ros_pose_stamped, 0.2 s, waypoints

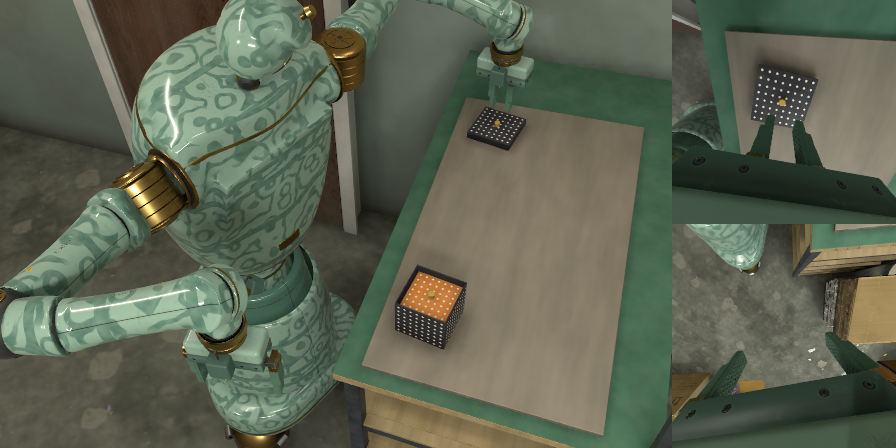R 417 -339 191, 0 1 -100, 87 50 1, 110. L 312 541 103, 1 1 -100, 98 19 1, 26. Camera 927 -596 1121, -48 46 -74, 74 67 -7
right_pose: {position: {x: 0.4174, y: -0.3393, z: 0.1905}, orientation: {x: -0.500, y: -0.866, z: -0.004, w: 0.000}}
right_gripper: {position: 0.1100}
left_pose: {position: {x: 0.3116, y: 0.5414, z: 0.1032}, orientation: {x: 0.637, y: 0.771, z: 0.007, w: 0.002}}
left_gripper: {position: 0.0261}

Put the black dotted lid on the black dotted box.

right_pose: {position: {x: 0.4180, y: -0.3394, z: 0.1901}, orientation: {x: -0.496, y: -0.868, z: 0.002, w: 0.001}}
left_pose: {position: {x: 0.3028, y: 0.5531, z: 0.0852}, orientation: {x: 0.636, y: 0.771, z: 0.008, w: -0.001}}
